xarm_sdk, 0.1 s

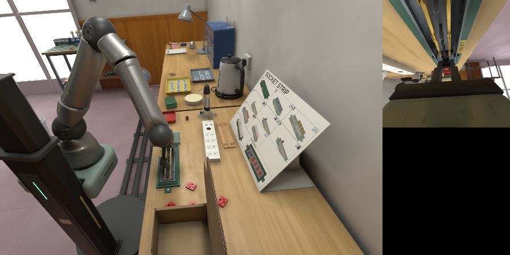R 115 -365 41, 69 15 -71, -21 98 0, 18. Base. Camera -508 -584 575, 80 15 -58, 14 -99 -6
arm.set_servo_cartesian([115.0, -364.7, 40.8, -180.0, 44.9, -168.0])
arm.set_gripper_position(142)
base.move(0.0, 0.0, 0.0)

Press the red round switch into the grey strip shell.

arm.set_servo_cartesian([115.0, -364.6, 39.2, -179.9, 44.8, -168.0])
arm.set_gripper_position(66)
base.move(0.1, 0.0, 0.0)
